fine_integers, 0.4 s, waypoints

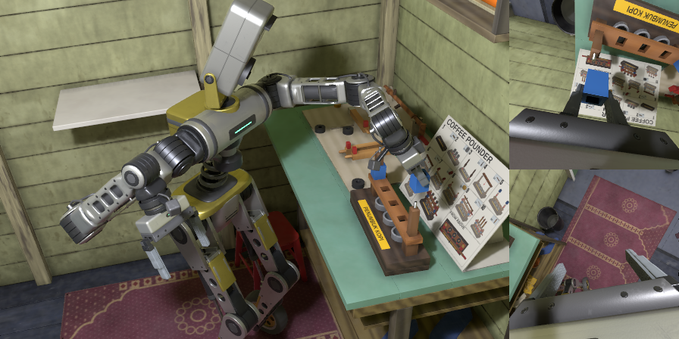R 336 -471 362, 42 0 -91, 0 -100 0, 110. L 594 139 306, 34 38 -86, -75 66 0, 37. Base. Camera 1028 -1013 1162, -54 62 -57, 78 62 -7
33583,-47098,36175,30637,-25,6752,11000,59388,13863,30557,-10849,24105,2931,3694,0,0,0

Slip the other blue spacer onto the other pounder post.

33589,-47064,36193,30634,-32,6725,11000,59398,12381,28384,-10406,24272,2850,2693,0,4,1
